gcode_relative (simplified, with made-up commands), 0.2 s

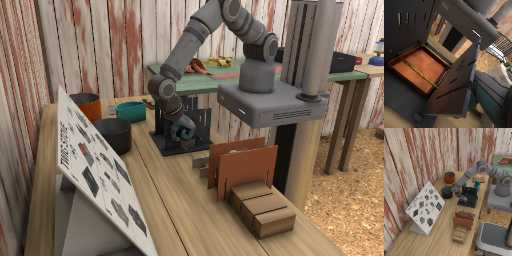R 410 133 35, 18 -15 -97, -98 4 -19, 0, tips 15 31 91, 17 43 92, 6 38 52. Base. Camera 717 997 497, -34 -85 -41, -93 36 3

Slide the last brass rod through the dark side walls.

G4 P0
